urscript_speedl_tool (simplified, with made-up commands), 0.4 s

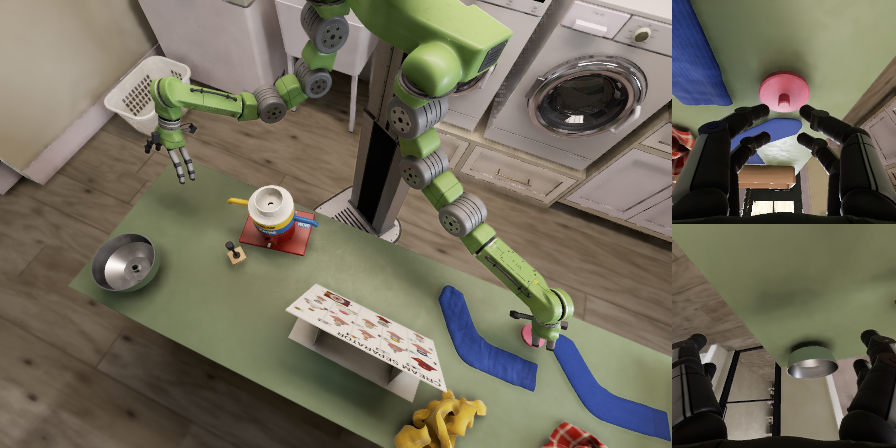R -521 890 629, -30 89 -35, 76 0 -64, 126, tips 19 -90 137, 18 89 137, -18 89 137, -18 -89 137. L 674 1018 121, 44 88 -17, 37 -1 93, 33, tips 19 25 147, 18 -24 146, -18 -24 146, -18 24 146. Base. Camera 1080, 3 90 43, 100 -3 0

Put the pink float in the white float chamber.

right: speedl(in_tool([0.000, 0.001, 0.000, 0.00, 0.00, 0.00]), a=5)
right: rq_move(0)
right: set_thumb([0.000, 0.000, 0.000])
right: set_index([0.000, 0.000, 0.000])
right: set_middle([0.000, 0.000, 0.000])
right: set_ring([0.000, 0.000, 0.000])
left: speedl(in_tool([-0.002, 0.000, 0.058, 0.00, 0.00, -0.01]), a=5)
left: rq_move(187)
left: set_thumb([0.000, 0.000, 0.000])
left: set_index([0.000, 0.000, 0.000])
left: set_middle([0.000, 0.000, 0.000])
left: set_ring([0.000, 0.000, 0.000])
set_base([0.000, 0.000, 0.000])
